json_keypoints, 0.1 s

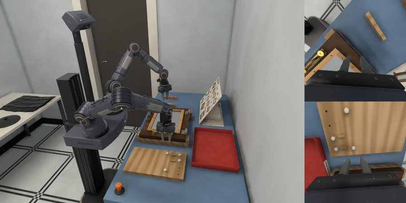R 510 -93 126, 0 1 -100, -100 1 0, 31. L 413 439 153, 1 0 -100, 73 68 1, 31. Base. Camera 692 -1090 907, -22 87 -45, 97 22 -5
{"right": {"points": [510.3, -93.6, 245.7, 535.8, -93.1, 125.7, 484.9, -92.8, 125.6]}, "left": {"points": [412.3, 439.0, 273.1, 431.8, 456.8, 153.3, 394.5, 422.2, 152.9]}, "base": [0.0, 0.0, 0.000]}

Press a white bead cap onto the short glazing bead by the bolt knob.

{"right": {"points": [519.6, -108.7, 207.9, 545.3, -108.6, 88.0, 494.4, -108.2, 87.9]}, "left": {"points": [412.4, 438.9, 273.1, 431.9, 456.8, 153.3, 394.6, 422.2, 152.8]}}
